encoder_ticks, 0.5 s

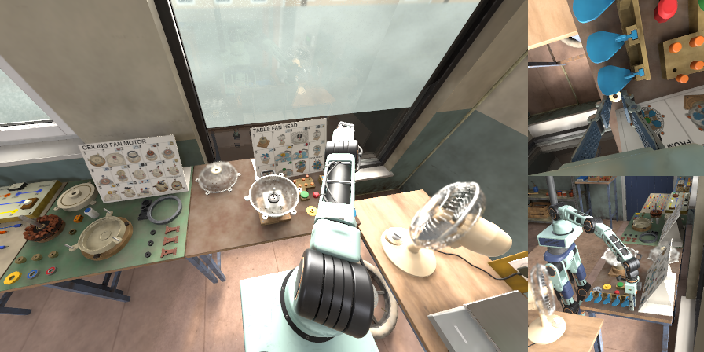R joints 28 85 -17 31 18 66 -37, 614 -371 35, -1 0 -100, -1 100 0, 24. Torso joints 456. Base. Camera -3 121 789, 65 -12 -75, -18 -98 0
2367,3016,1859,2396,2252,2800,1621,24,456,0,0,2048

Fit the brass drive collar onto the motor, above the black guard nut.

2342,2896,1847,2508,2256,2813,1609,0,455,0,0,2048
